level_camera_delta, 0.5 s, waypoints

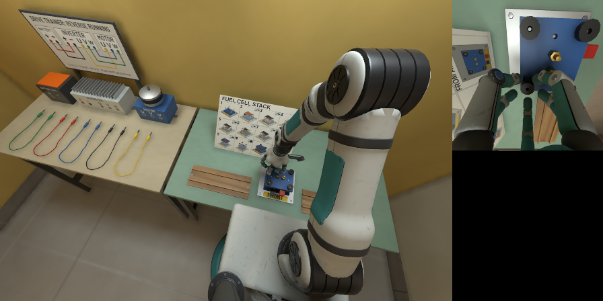R 225 812 393, 0 100 0, -91 0 -41, 40, tips 0 -28 147, 25 -7 146, 16 23 146, -16 23 147, -27 -8 147. Base. Camera 909, 0 86 51, 100 0 0

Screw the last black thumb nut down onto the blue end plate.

R501505499501422500499t500500499i502498500m500500499r500500500l500500500 B500500500
